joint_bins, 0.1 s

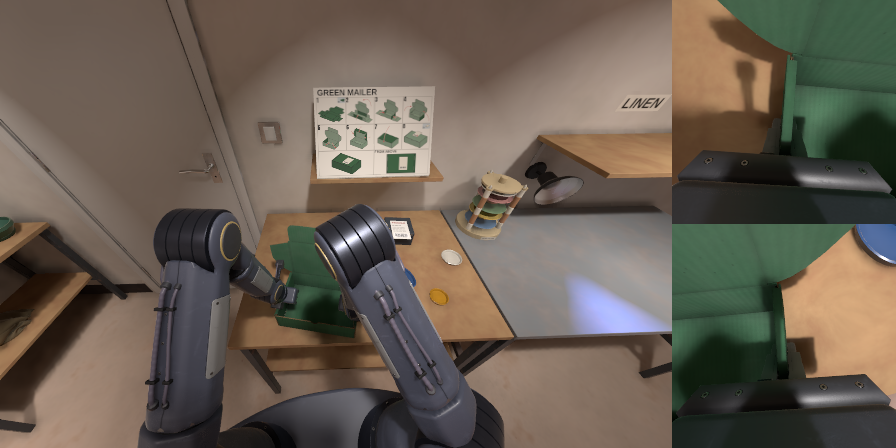R joints -46 59 -37 127 20 -11 21, 422 -133 31, 41 -12 -90, -29 -96 0, 9. L joints -25 55 -23 113 -15 -5 9, 494 107 22, 39 -12 -92, -29 -96 0, 9. Torso joints 488. Base. Camera 54 -11 768, 73 -10 -68, -13 -99 0

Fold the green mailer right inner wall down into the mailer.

126 129 126 128 129 129 128 15 128 128 128 128 128 128 128 16 128 128 128 128
